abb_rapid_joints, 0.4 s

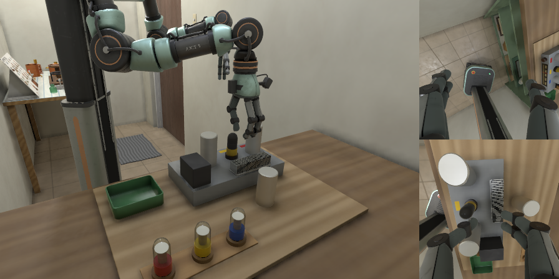R joints 9 11 95 9 -102 56, 472 -309 169, 3 -3 -100, 56 -83 4, 40, tips 0 -29 145, 12 29 147, -12 29 147. L joints -1 20 111 40 -102 113, 416 239 214, 6 -33 -94, 17 -93 34, 126, tips 0 75 145, 12 -74 147, -12 -74 147. Torso joints 922. Base. Camera 421 -950 427, -5 91 -41, 100 6 2
T_ROB_R: MoveAbsJ [9.3,11.3,94.9,9.5,-102.3,56.3], vmax, fine, tool0;
T_ROB_R: g_MoveTo 40.0;
T_ROB_R: Set_thumb [0.0,-28.6,145.0];
T_ROB_R: Set_index [11.5,28.5,146.5];
T_ROB_R: Set_middle [-11.5,28.6,146.6];
T_ROB_L: MoveAbsJ [-1.1,19.6,111.4,39.9,-102.2,112.7], vmax, fine, tool0;
T_ROB_L: g_MoveTo 126.1;
T_ROB_L: Set_thumb [0.0,75.1,145.4];
T_ROB_L: Set_index [11.5,-74.1,146.5];
T_ROB_L: Set_middle [-11.5,-74.1,146.5];
Set_torso [922.2];
Set_base [0.0,0.0,0.0];

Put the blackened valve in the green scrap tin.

T_ROB_R: MoveAbsJ [4.1,3.1,96.3,0.7,-98.8,55.7], vmax, fine, tool0;
T_ROB_R: g_MoveTo 46.2;
T_ROB_R: Set_thumb [0.0,-31.6,145.6];
T_ROB_R: Set_index [11.5,31.0,147.0];
T_ROB_R: Set_middle [-11.5,31.0,147.0];
T_ROB_L: MoveAbsJ [-1.0,19.4,111.3,39.7,-102.3,112.7], vmax, fine, tool0;
Set_base [-0.1,0.0,0.0];
